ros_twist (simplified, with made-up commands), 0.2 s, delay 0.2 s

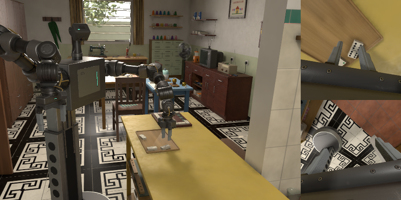R 353 -540 344, 0 0 -100, 0 -100 0, 110. L 601 124 64, 0 0 -100, 93 -36 -1, 38. Base. Camera 1114 -1291 734, -39 88 -28, 91 41 2

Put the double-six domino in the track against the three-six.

right_twist: {linear: {x: 0.000, y: 0.000, z: 0.000}, angular: {x: 0.00, y: 0.00, z: 0.00}}
right_gripper: {position: 0.110}
left_twist: {linear: {x: 0.003, y: -0.020, z: -0.005}, angular: {x: -0.02, y: 0.02, z: -0.08}}
left_gripper: {position: 0.038}
cmd_vel: {linear: {x: 0.000, y: 0.000}, angular: {z: 0.00}}
